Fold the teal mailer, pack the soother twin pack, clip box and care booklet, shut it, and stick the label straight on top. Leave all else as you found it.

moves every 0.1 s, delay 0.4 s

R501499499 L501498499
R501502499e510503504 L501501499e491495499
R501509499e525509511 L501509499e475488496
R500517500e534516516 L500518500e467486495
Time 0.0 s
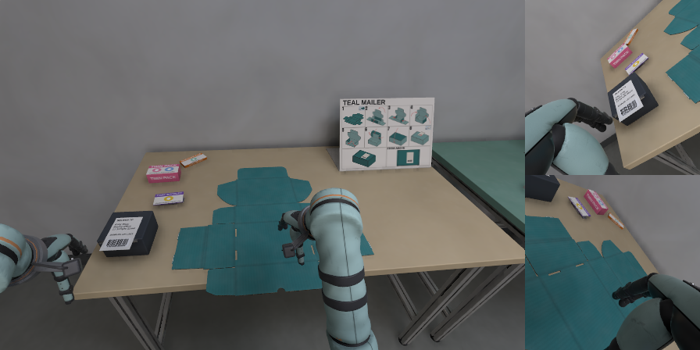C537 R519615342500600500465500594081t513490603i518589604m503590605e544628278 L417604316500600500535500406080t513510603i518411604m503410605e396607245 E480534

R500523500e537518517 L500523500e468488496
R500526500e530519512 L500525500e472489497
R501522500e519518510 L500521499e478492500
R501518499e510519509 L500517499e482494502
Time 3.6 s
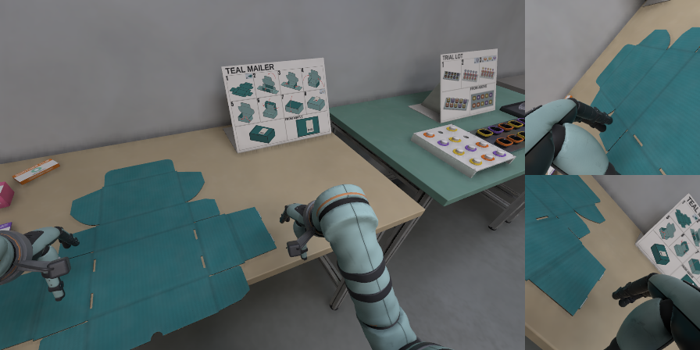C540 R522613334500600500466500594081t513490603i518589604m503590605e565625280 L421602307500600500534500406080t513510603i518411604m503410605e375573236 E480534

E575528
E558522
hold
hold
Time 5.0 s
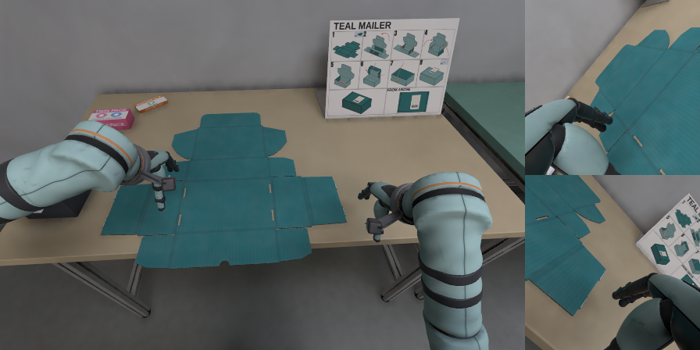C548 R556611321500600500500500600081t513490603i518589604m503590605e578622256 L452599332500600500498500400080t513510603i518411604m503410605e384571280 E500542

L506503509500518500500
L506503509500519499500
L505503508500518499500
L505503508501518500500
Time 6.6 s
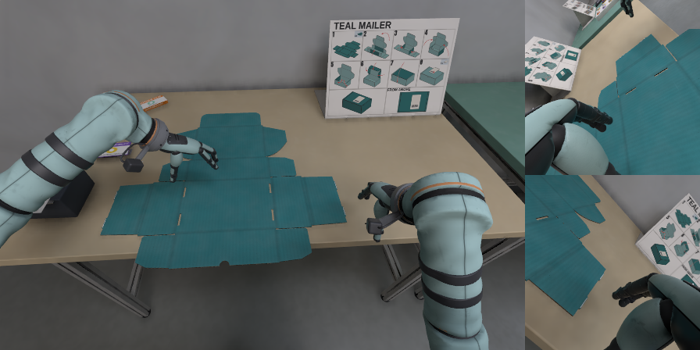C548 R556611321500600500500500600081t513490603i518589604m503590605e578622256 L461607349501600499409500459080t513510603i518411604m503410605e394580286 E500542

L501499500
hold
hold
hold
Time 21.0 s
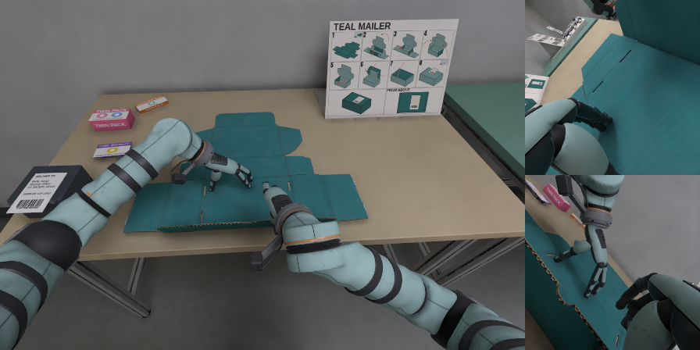C548 R505613326491594533475466591031t513509591i513569592m505536562e579614274 L479629356503600501401503486080t513510603i518411604m503410605e416592294 E500542

R500498524t498501499 Lm501498501
R500501530
R500506530t499500499
R501510527t499500499
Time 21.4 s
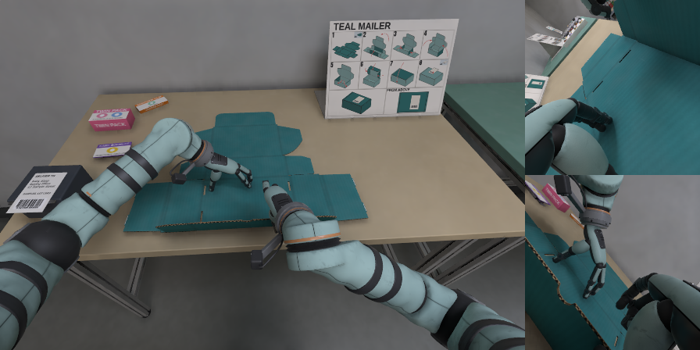C548 R505613327491594533475465591030t513510591i513569592m505536562e579614274 L479629356503600501401503486080t513510603i518411604m503410605e416592294 E500542

R501512524e505490510
R501513519 Lm501499500
R501513515 Lt501501499
R501513509t499499499
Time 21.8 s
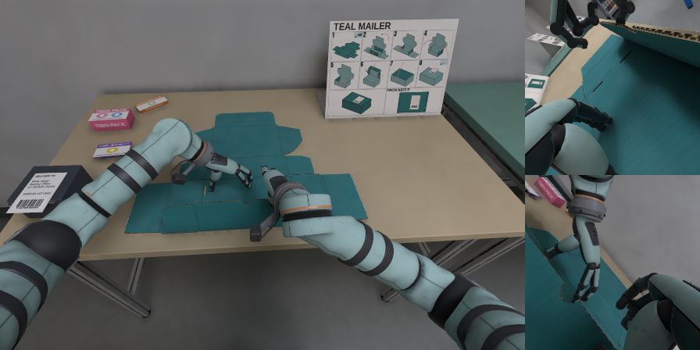C548 R504614339491594533475466591030t512510591i513569592m505536562e579610280 L479629356503600501401503486080t513510603i518411604m503410605e416592294 E500542

R502513505 Lm502500501
R502512503t500499500 Lt502499500
Rt500497500
R501510504 Lt502498501m503502502
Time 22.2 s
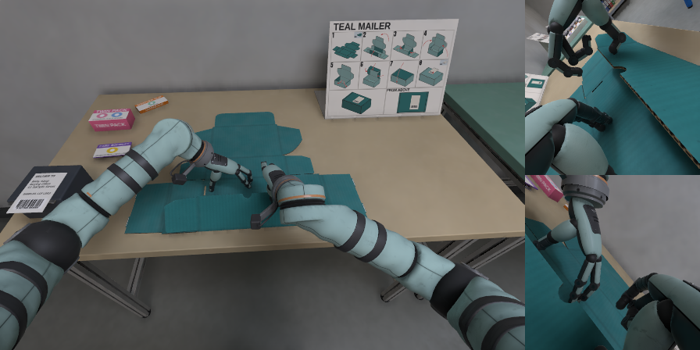C548 R504619347491594533475466591030t512510591i513569592m505536562e580607283 L479629356502600501401502486080t512510603i518411604m502409604e416592294 E500542

Rt501496500 Lt503497501m504502502
Rt501495501 Lt503496501
Lt503495501m504503502
Rt501495501 Lt502495501
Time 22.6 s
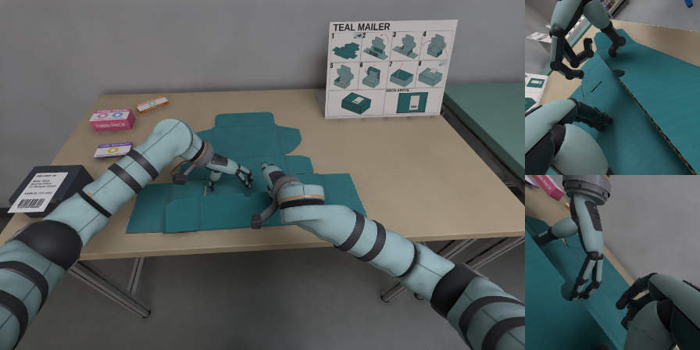C548 R504620347491594533475466591028t512512590i513569592m505536562e580607284 L479629356502600501401502485080t512510603i518411604m502409604e416592295 E500542

Rt501494500 Lt502495501
Rt502494500 Lt502495501m504504502
Lt502496501
Rt502494500 Lm504505502
Rt502494500 Lt501498500
Lm504505502
Lt501497500m504506502
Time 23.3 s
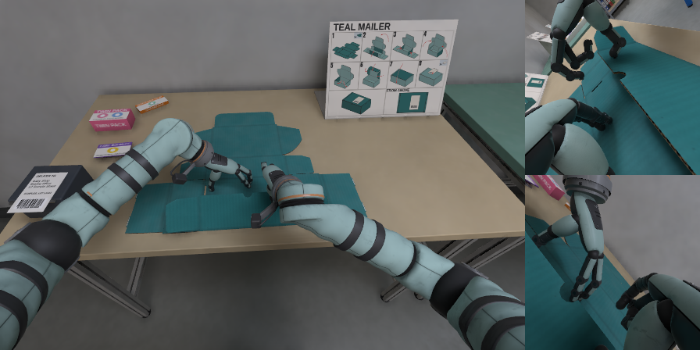C548 R504620347491594532475466591030t512510591i513569592m505536562e580607284 L479629356502600501401502485080t514509603i518411604m503408605e416592295 E500542

hold
hold
R501508501501500500500t501497500
Rt501498500 Lm504507502
Lt500498501
Rt501499500
hold
Rt501499500 Lt499497500
Lm504507501
Rt500500499
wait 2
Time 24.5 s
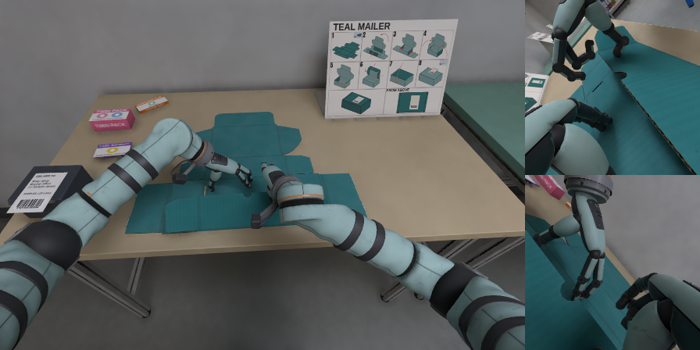C548 R504620347491594532475467591033t513508591i513569592m505536562e580607283 L479629356502600501401503485080t514508603i518411604m503410605e416592294 E500542

R501507503
Lm504508502
Rt499500500
Lm503508503
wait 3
Rt499501500
Lm503508502
hold
hold
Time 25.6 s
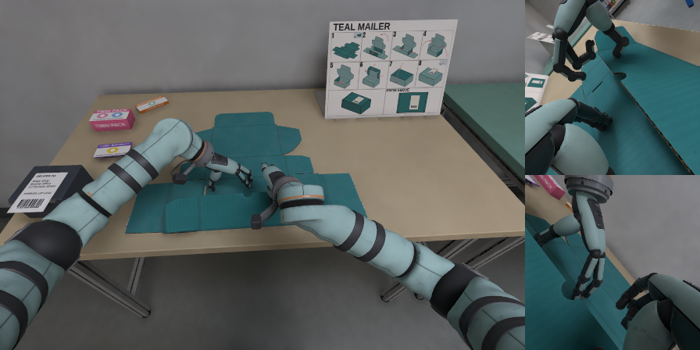C548 R504621347491594532475467591032t513509591i513569592m505536562e580607283 L479629356502600501401503485080t513507603i518411604m503410605e416592295 E500542

hold
hold
hold
Lm503509502
Rt498501500
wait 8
Lm503509501
hold
Rt498501500
hold
Lm503509502
Rt497501500
hold
hold
hold
Lm503509503
hold
hold
hold
Rt498502500
hold
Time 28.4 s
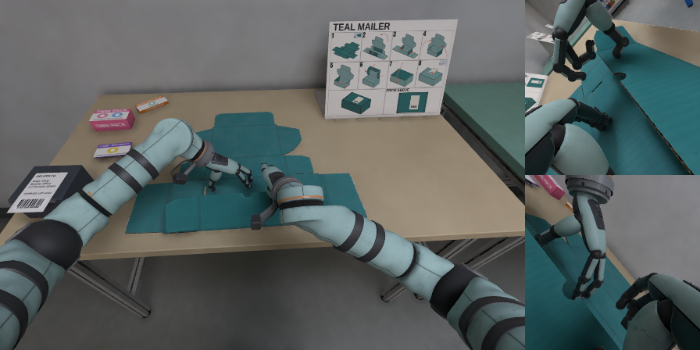C548 R504621347491594532475466591031t513509591i513569592m505536562e580607283 L479629356502600501401502485080t513507603i518411604m503410605e416592295 E500542

Lm503509502
hold
hold
Lt501499500
hold
Rt497501499
Lm503509501
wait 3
Rt498501500 Lm503508502
hold
hold
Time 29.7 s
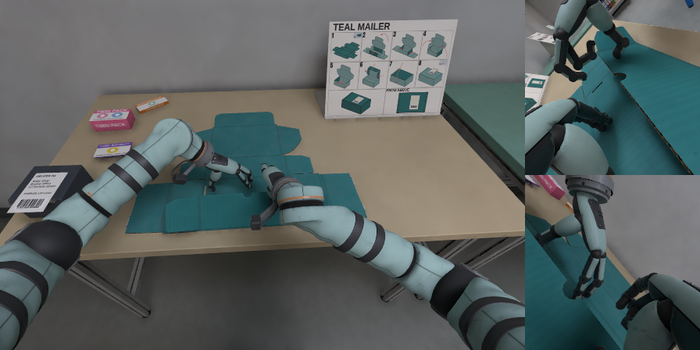C548 R504621347491594532475466591031t512509591i513569592m505536562e580607283 L479629356502600501401502485080t513507602i518411604m503411605e416592295 E500542

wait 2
R501496498t498500500
R501486490
R501482479
R501483470e500507491
R501488468e499508489 Lm501508503
R501493469e498510487 Lt498498501
